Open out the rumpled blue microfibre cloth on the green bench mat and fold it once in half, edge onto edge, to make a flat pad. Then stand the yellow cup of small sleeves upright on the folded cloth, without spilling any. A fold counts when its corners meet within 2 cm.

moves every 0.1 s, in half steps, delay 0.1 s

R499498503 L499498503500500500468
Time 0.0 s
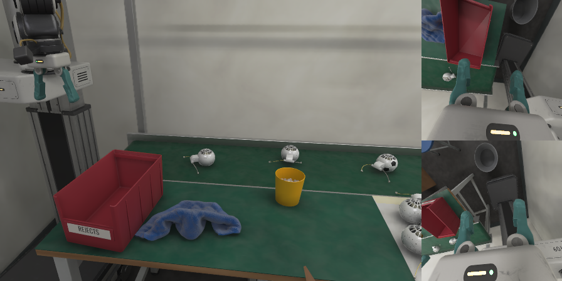C524 R330547390500600500403500524072e302457453 L414548404500600500403500524072e382448458

L513502499497494499500
L534508494497484499500
L556516489495474498500
L574520486494468496500
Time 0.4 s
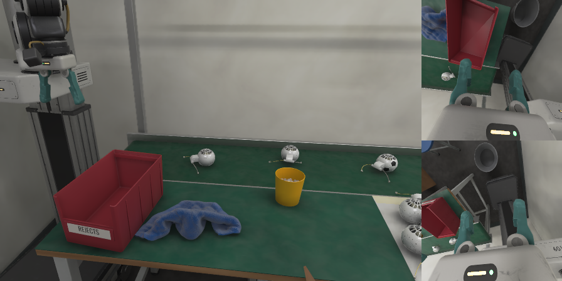C524 R330547391500600500403500524072e302457453 L419549403500600499401500517058e384448456

L584522484492464497500
L588522482491464495500
R497498503 L586524483491462495500
L586524483491462495500
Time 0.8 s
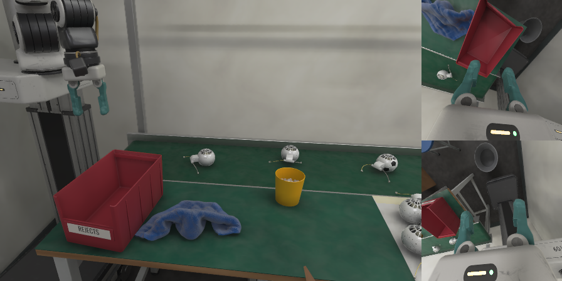C524 R330547390500600500403500524072e302457453 L437555399503600495400503492040e392451446

L586522483491462495500
L588522482491462495500
L588522482493462494500
L588522482493462494500
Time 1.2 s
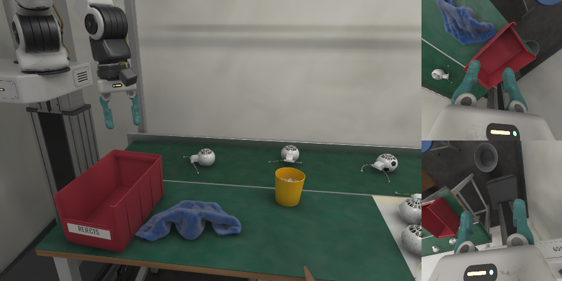C524 R330547391500600500403500524072e302457453 L455560395507599491406504465040e401458438

L586522483491464495500
L584522484491464495500
L587522485491462495500
L589522484491462495500
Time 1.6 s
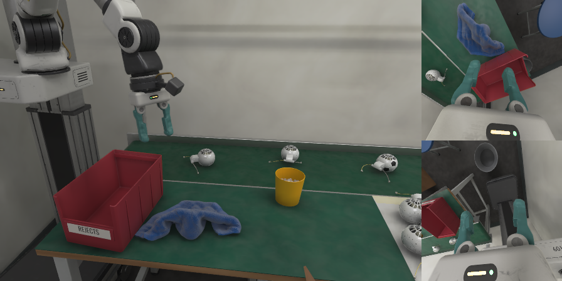C524 R330547391500600500403500524072e302457453 L473565391512599489419504441040e411467431

L588522482491462495500
L586522483491462495500
L586522483491464495500
L584522482491464495500
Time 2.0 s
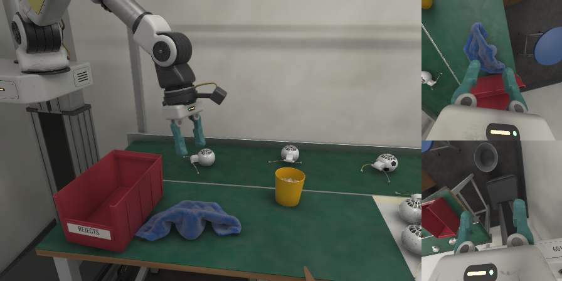C524 R330547390500600500403500524072e302457454 L492571387518598488438502422040e420480426

L571518487493468494500
L553512491494476496500
L531504496495486498500
L512500497
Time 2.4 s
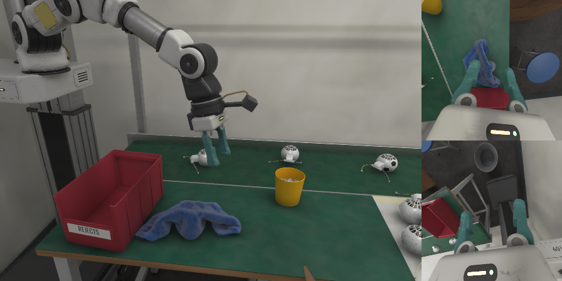C524 R330547390500600500403500524072e302457454 L505575384522597489455500411040e427495424

hold
L499498503499500498500
hold
hold
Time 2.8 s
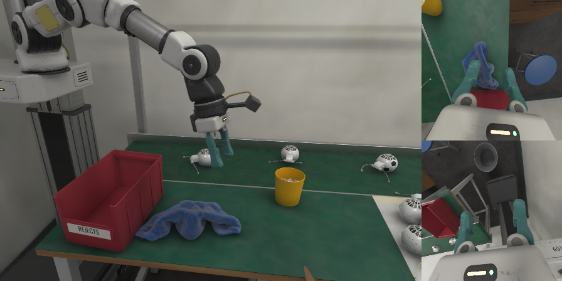C524 R330547391500600500403500524072e302457454 L506575384523597488456499410040e428497424

R499502503 L497500503
R499512503e502514499 L496510502e500516500
R499526503e502530499 L496524502e502532499
R499538503e500542500 L499536503e503544501
R499546503e501546497 L499546503e503550501
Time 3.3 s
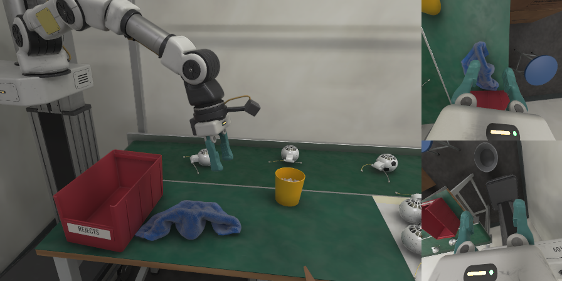C524 R330551391500600500403500524072e302460453 L506578384523597488456499410040e428500424

R497554503e502548495 L499554503e504556498
R497550503e503546497 L499548503e502552499
R499542503e502544499 L499540503e503546501
R499538503e500542500 L497536503e501544502
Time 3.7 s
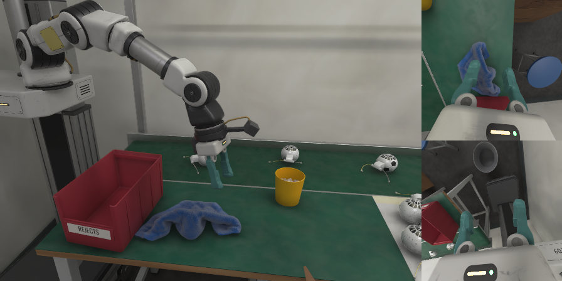C524 R330561391500600500403500524072e302469453 L506589383523597488456499410040e429510424

R499538503e500542500 L497538503e500544500
R498540501e502544499 L498538501e502546499
R498540501e502544499 L498538501e502546499
R499540503e500542500 L499540503e502546499
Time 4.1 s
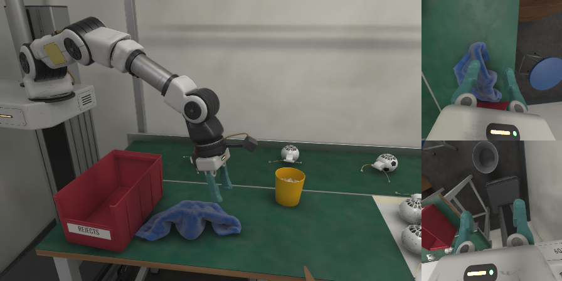C524 R330570391500600500403500524072e302478453 L506597384523597488456499410040e429519424

R497540503e500542500 L497540503e502546499
R497540503e500544500 L497540503e503546501
R499540503e500544500 L499538503e501546502
R499536503e501542502 L499532503e500544500
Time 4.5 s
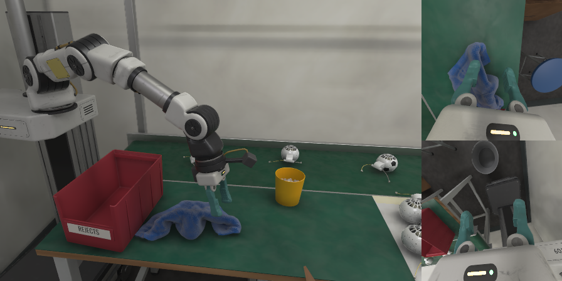C524 R330579391500600500403500524072e302487453 L506606384523597488456499410040e429528424

R499524503e500536504 L499522503e500534500
R499510503
hold
hold
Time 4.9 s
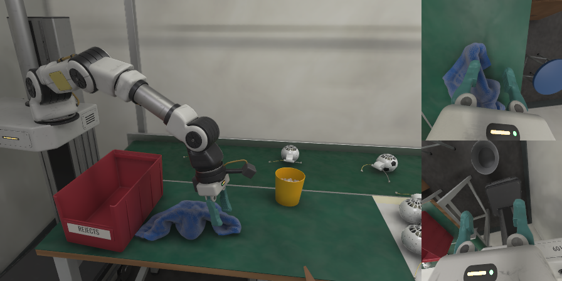C524 R330584391500600500403500524072e302494454 L506612384523597488456499410040e428534424

hold
L498500501
L497502499500498500495
L493514490500490500500
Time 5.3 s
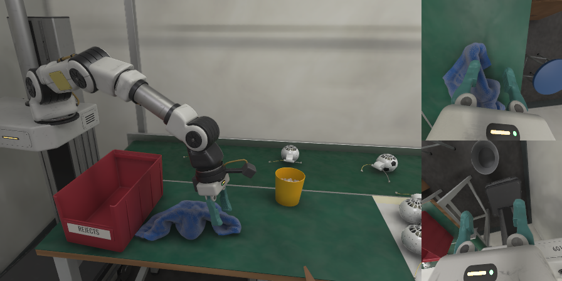C524 R330584391500600500403500524072e302494454 L506612384523597488456499410040e428534424

L489528479500482500500
L491536478501482502500
R498500501 L494536487501488502500
L497534497501494502500
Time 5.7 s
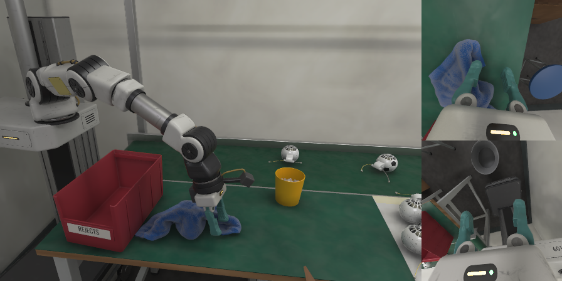C524 R330584391500600500403500524072e302494454 L505617380523597491465500406035e428540422

L497532503502498504500
L501522513
L505510522
L507502525
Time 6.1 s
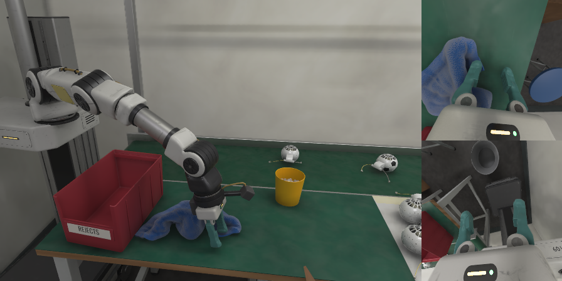C524 R330584390500600500403500524072e302494453 L505624380521597493468500405035e430547422

L507500525
L504506520
L501510513
L499508507
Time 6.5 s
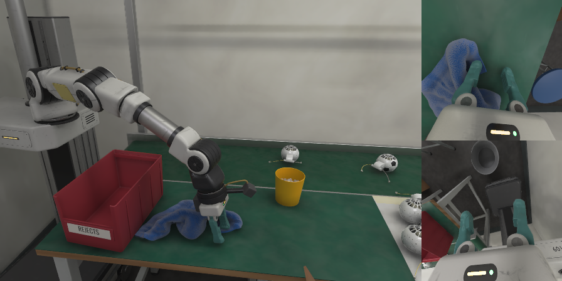C524 R330584391500600500403500524072e302494453 L507625384521597492468500405035e431546423

hold
hold
L500508504501500502465
hold
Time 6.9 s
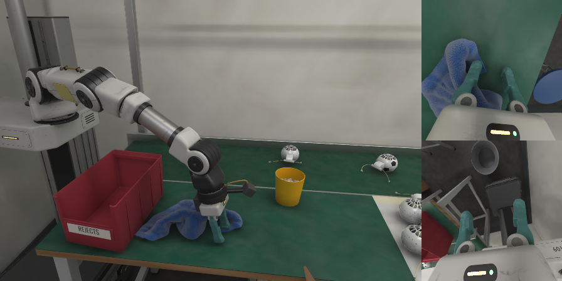C524 R330584391500600500403500524072e302494453 L507625385522597493467500405035e431546423

hold
hold
L496506500
L496502500
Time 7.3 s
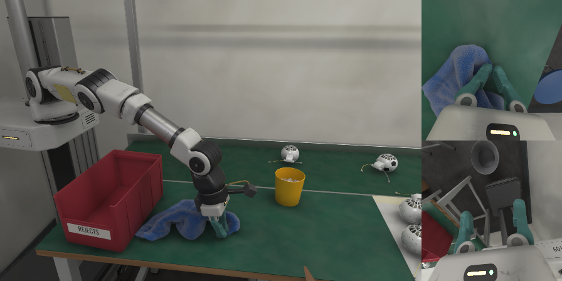C524 R330584391500600500403500524072e302494453 L507626385521598493468501405001e431547424

hold
hold
hold
L493480499497502499500
L489456496495504498500
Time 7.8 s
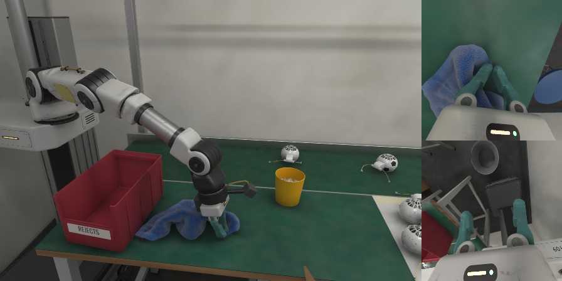C524 R330584391500600500403500524072e302494453 L507626385521597493467500405001e431547424

L487436495492504497500
L486430497494504496500
L486428497494506496500
L485426496494506496500
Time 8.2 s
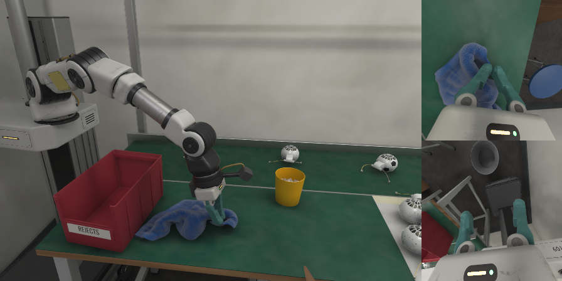C524 R330584391500600500403500524072e302494453 L504613384523596488464497407001e428534423

L483426496494506496500
L480426498494506496500
L475422498496506495500
L473416498495508493500
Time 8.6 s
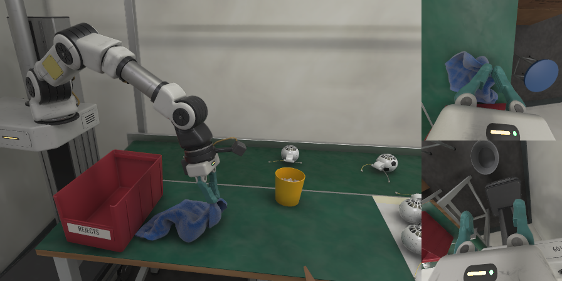C524 R330584390500600500403500524072e302494453 L501598383526595482460494409001e423521425

L470414500497508493500
L467416499497508493500
L467414499497508493500
L470414500497510493500
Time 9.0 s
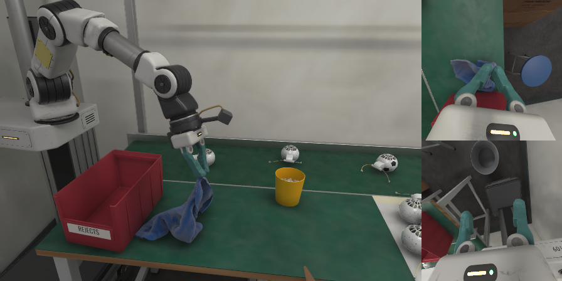C524 R330584390500600500403500524072e302494453 L495581382530593478455494411001e415508429

L471416499497508493500
L471418497497508493500
L472424497496508491500
L476432495494508492500
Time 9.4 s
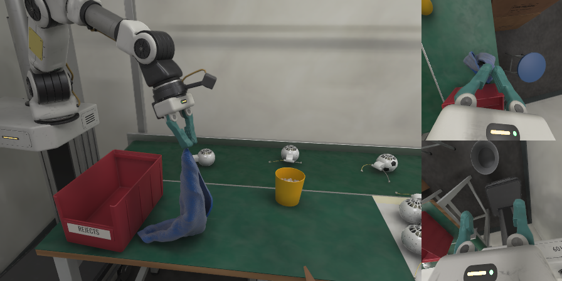C524 R330584390500600500403500524072e302494453 L488562381535590473448495415001e404497436

L478436494494508492500
L478436494493508490500
L478436494493506490500
L478434494493506490500
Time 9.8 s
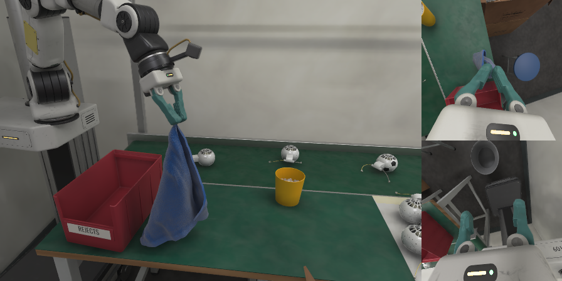C524 R330585390500600500403500524072e302494453 L484551380539586468444495417001e400493439

L481442495496506491500
L483454496497506493500
L490474498
hold
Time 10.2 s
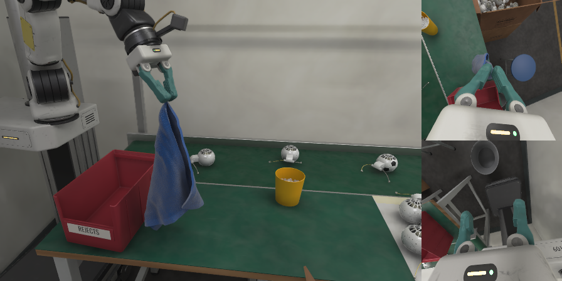C524 R330584390500600500403500524072e302494453 L480540378543583464440496420001e395490444

L499498503
hold
hold
hold
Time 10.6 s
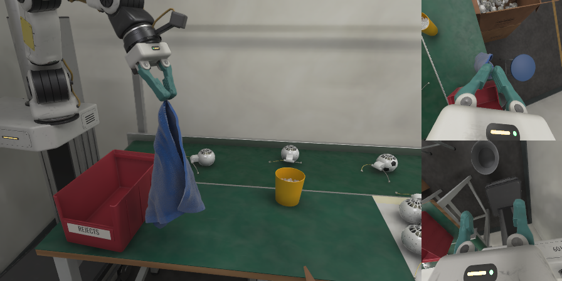C524 R330585390500600500403500524072e302494453 L480540378543583464440496420001e395490444

L497496503
L496496506
hold
L497496503
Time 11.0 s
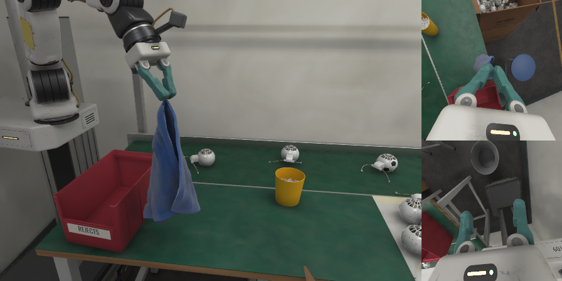C524 R330584390500600500403500524072e302494453 L480540379543583464440496420001e395490444

hold
hold
hold
hold
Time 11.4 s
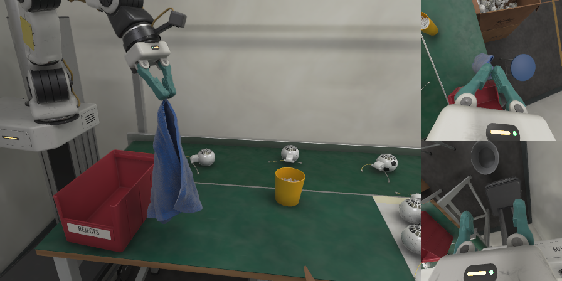C524 R330584390500600500403500524072e302494453 L480540379543583464440496420001e395490444

hold
hold
hold
hold
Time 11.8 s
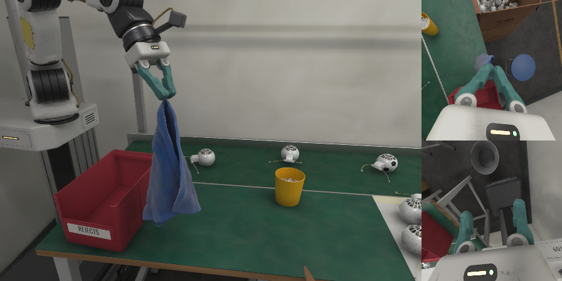C524 R330584390500600500403500524072e302494453 L480540379543583464440496420001e395490444

hold
hold
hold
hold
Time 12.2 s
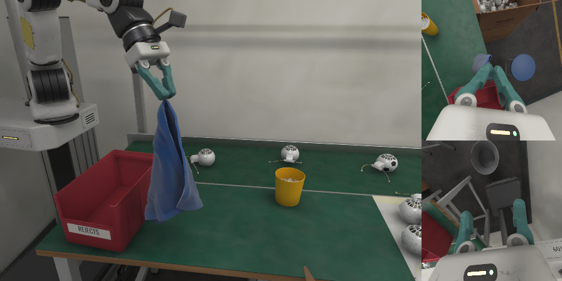C524 R330584390500600500403500524072e302494453 L480540379543583464440496420001e395490444

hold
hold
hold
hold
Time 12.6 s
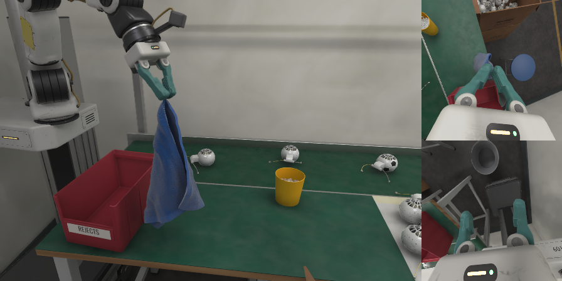C524 R330584390500600500403500524072e302494453 L480540379543583464440496420001e395490444

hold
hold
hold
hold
